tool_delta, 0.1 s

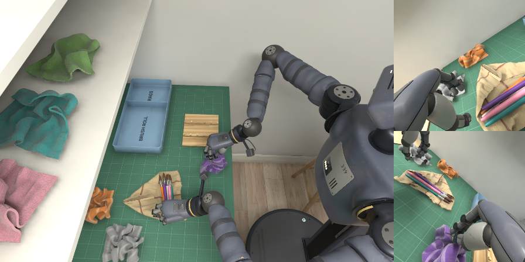R 60 971 645, -26 96 -3, -96 -26 -9, 0, tips 15 38 125, 24 47 125, 6 50 127, -10 42 56, -22 42 51. L -107 976 403, -31 95 7, 95 31 4, 45, tips 14 -17 124, 24 -77 125, 7 -77 125, -10 -41 66, -22 -39 60. Base. Camera 1840, 0 78 63, 100 0 0

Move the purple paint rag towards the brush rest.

R504492524505500500500t501513496i498496499m500493496r500500500l500500500 L500500500500500500499t500500500i500500500m500500500l501500500 B500500500
